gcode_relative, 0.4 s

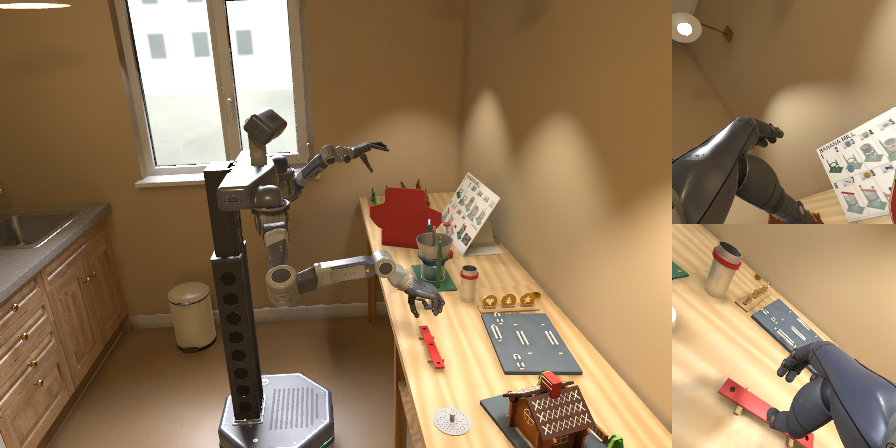R 563 -420 113, 13 1 -99, 99 6 13, 42, tips 15 18 124, 23 75 125, 6 75 125, -10 41 66, -21 39 59. L 520 418 401, 73 22 -64, -62 -18 -76, 96, tips 15 12 123, 21 -106 124, 4 -106 125, -13 -107 122, -28 -104 102. Base. Camera 257 -1721 942, 2 93 -37, 100 -4 -4

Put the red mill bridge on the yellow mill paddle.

T1 G91 G1 X7.1 Y-31.3 Z-27.4 A0.0 B5.4 C-1.8 S42.3
